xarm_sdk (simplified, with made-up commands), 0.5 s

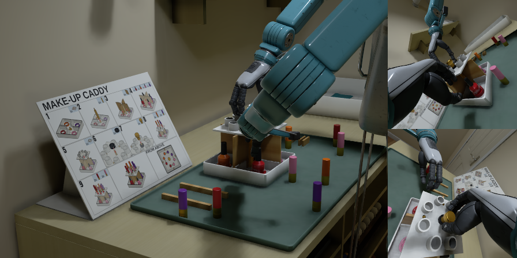R 456 1 174, 0 0 -100, 44 90 0, 36, tips 15 22 124, 24 73 126, 7 73 125. L 388 120 127, 29 -41 -86, -49 71 -50, 32, tips 15 -23 124, 23 -70 125, 6 -70 125. Base. Camera -208 1301 562, 52 -80 -28, -84 -54 -2
right.set_servo_cartesian([456.3, 1.2, 174.4, 179.9, 0.2, 153.7])
right.set_gripper_position(320)
right.move_thumb(14.7, 21.5, 124.3)
right.move_index(24.2, 72.6, 125.5)
right.move_middle(6.5, 72.7, 125.0)
left.set_servo_cartesian([388.2, 120.0, 127.1, -149.9, 0.1, -145.4])
left.set_gripper_position(285)
left.move_thumb(15.3, -23.0, 124.2)
left.move_index(23.5, -70.1, 125.2)
left.move_middle(6.0, -70.4, 125.4)
base.move(0.0, 0.0, 0.0)

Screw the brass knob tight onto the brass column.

right.set_servo_cartesian([457.0, 0.4, 174.5, 179.9, 0.2, 153.7])
right.set_gripper_position(225)
right.move_thumb(14.7, 26.5, 124.3)
right.move_index(24.2, 66.6, 125.5)
right.move_middle(6.5, 67.7, 125.0)
left.set_servo_cartesian([387.3, 114.2, 127.2, -149.8, 0.1, -145.4])
left.move_thumb(15.5, -23.2, 124.5)
left.move_index(23.4, -70.3, 125.2)
left.move_middle(6.0, -70.6, 125.5)
